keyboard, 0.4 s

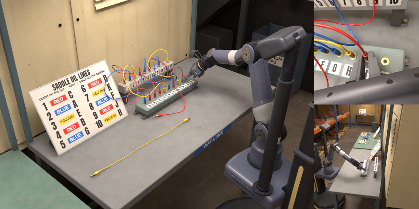R 149 998 1829, -68 70 22, 31 0 95, 10. Base. Camera 1937, 0 54 84, 100 0 0

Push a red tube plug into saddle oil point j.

> f20 s1 l2 x10
